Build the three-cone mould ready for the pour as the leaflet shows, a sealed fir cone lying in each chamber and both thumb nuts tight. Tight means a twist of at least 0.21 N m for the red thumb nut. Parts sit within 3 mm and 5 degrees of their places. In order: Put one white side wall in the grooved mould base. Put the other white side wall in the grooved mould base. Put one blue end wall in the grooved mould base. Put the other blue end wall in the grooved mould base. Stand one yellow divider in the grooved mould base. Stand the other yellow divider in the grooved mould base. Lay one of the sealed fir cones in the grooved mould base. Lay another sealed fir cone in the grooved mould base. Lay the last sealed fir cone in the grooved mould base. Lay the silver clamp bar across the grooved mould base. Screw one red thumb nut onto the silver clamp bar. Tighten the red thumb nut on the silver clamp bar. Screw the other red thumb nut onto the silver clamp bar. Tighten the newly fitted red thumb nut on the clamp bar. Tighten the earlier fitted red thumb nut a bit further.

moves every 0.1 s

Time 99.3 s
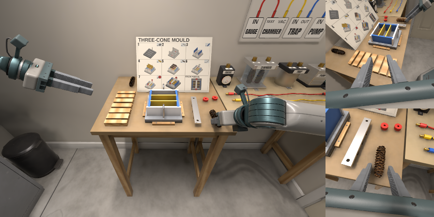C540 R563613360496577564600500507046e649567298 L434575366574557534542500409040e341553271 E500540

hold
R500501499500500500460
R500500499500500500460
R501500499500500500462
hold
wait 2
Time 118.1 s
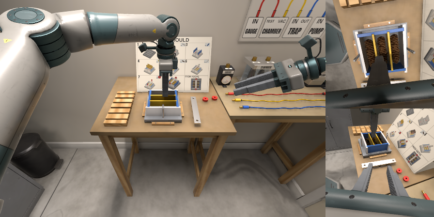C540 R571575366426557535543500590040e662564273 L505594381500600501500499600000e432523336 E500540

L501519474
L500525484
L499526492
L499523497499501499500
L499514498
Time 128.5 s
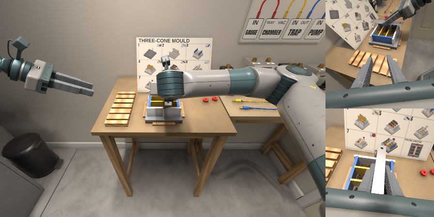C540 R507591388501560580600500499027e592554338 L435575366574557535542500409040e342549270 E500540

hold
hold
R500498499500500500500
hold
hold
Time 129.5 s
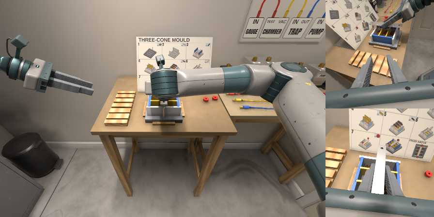C540 R503591388500560580600500500027e588553339 L435575366574557535543500409040e342549270 E500540

R501504498
R501505498
R501506498
hold
hold
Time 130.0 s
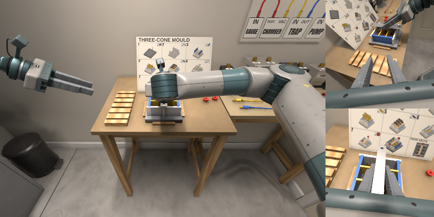C540 R504594388500560580600500500027e588554339 L435575366574557535543500409040e342549270 E500540

hold
R501499499
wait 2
R501503499
R501507499
R501511499
R501511499
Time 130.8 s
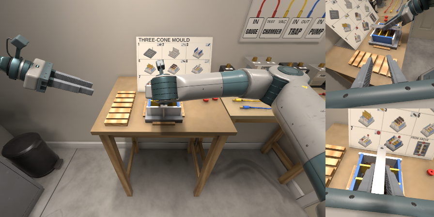C540 R504596388500560580600500500027e588556339 L435575366574557535543500409040e342549270 E500540

R501510499
R501509499
hold
hold
hold
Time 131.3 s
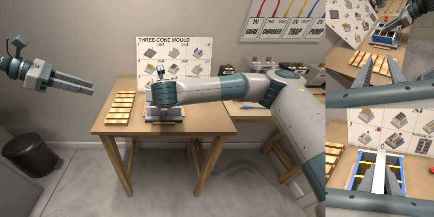C540 R504599388500560580600500500027e588558339 L435575366574557535543500409040e342549270 E500540

hold
R501499499500500500515
hold
hold
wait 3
R500486499
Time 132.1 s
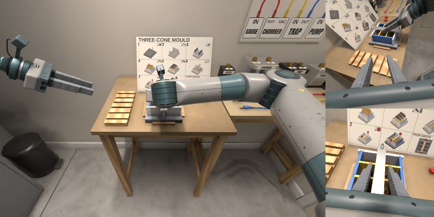C540 R504599388500560580600500500042e588558339 L435575366574557535543500409040e342549270 E500540

R501472499500499500504
R506455501498496498500
R513448502495492496500
R524457506491486493500
R532473509487480490500
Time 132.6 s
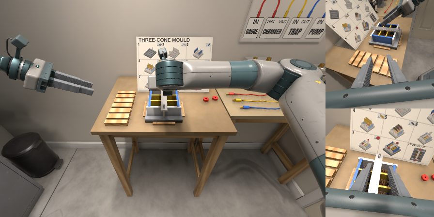C540 R506586389497563577600496506046e593549338 L435575366574557535542500409040e342549270 E500540

R538488510484476489500
R541496511483474488500
R542500511483474488500
R542501511483473488500e535491482
R542501510483473488500e527491485
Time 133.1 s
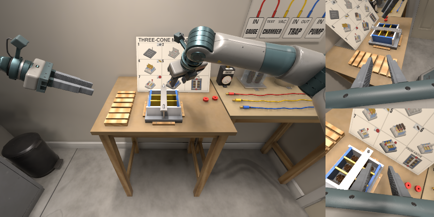C540 R521584394487580559591486539046e610544330 L435575366574557535543500409040e341549270 E500540

R543502510483473488500
R544501510483473487500
R545501510483473487500
R545501510483473487500
R545501509483473487500
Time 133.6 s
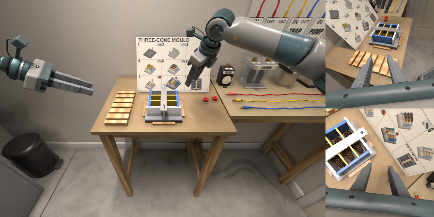C540 R537585398485593534568485571046e615541327 L435575366574557535543500410040e341549270 E500540

R546501509483473487500
R546501509483473487500
R547506509483474487500
R545515509484475487500
R536533507487480490500
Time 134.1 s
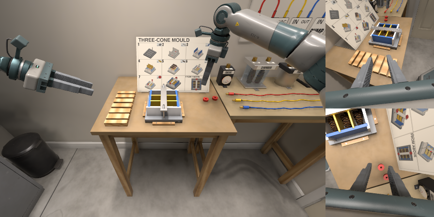C540 R554587402494599508538495593046e608539330 L435575366574557535543500410040e341549270 E500540

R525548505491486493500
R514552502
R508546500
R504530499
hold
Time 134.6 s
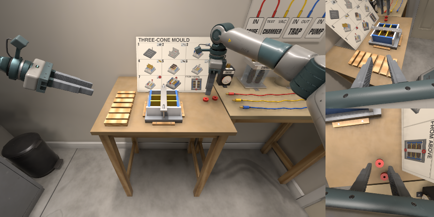C540 R561603403500600499526501597046e606547332 L435575366574557535543500409040e341549270 E500540

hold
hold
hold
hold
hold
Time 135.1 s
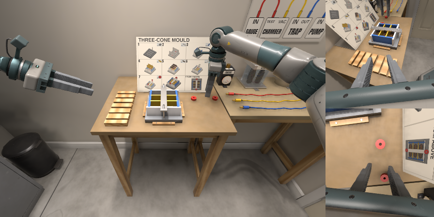C540 R561605404500600500526500597046e607548332 L435575366574557535543500409040e341549270 E500540

hold
R490500500
R478501502
R463503504
R456506506500500499500
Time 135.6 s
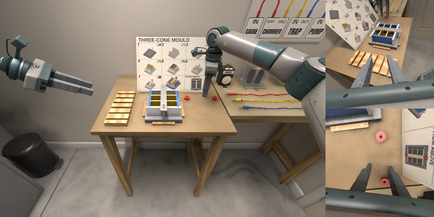C540 R556606404500600500526500597046e603548334 L435575366574557535543500409040e341549270 E500540

R462515505
R474523503
R488528501
R496527500
R499520499
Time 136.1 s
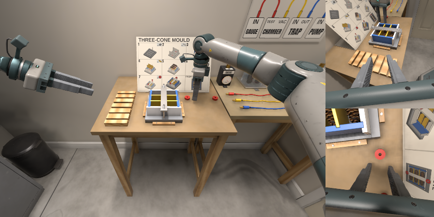C540 R546614406501600499526500597046e595552337 L435575366574557535543500409040e342549270 E500540

hold
hold
R501501498501500500460
R501500498500500500460
R501500499500500500465
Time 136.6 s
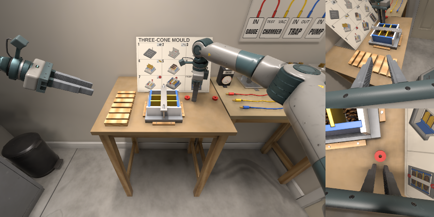C540 R545617406501600500526500597005e596553337 L435575366574557535543500409040e341549270 E500540

R501499499
hold
hold
R501488499
R499478499500498501540
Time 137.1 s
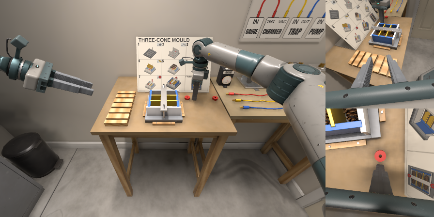C540 R545615406501600500526500597000e595553337 L435575366574557535543500409040e341549270 E500540

R490468501500490501540
R481465502500481500531
R474473503500475500500
R473483503500475500500
R480492502500481500500
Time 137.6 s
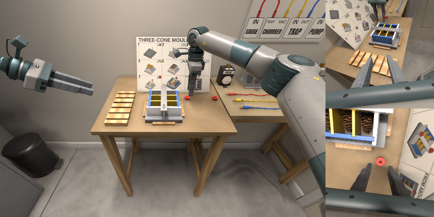C540 R538606407500600500502500600046e589548338 L435575366574557535543500409040e342549270 E500540

hold
hold
hold
hold
hold
R501512498
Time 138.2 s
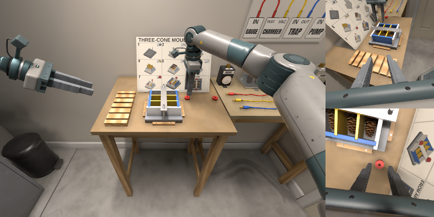C540 R536605407501600500495500600046e586547339 L435575366574557535542500409040e342549270 E500540

R501524498
R502533498
R501532499
R501523499
hold
